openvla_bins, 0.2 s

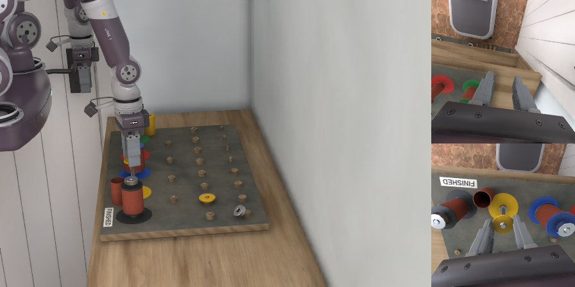R -203 34 1666, 2 92 39, -35 -36 87, 38. L -384 -170 2037, 2 92 40, -10 -40 91, 38. Base. Camera 798, -2 -92 -39

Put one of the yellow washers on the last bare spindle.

128 145 135 128 128 128 88 128 128 128 128 128 128 103 128 128 128
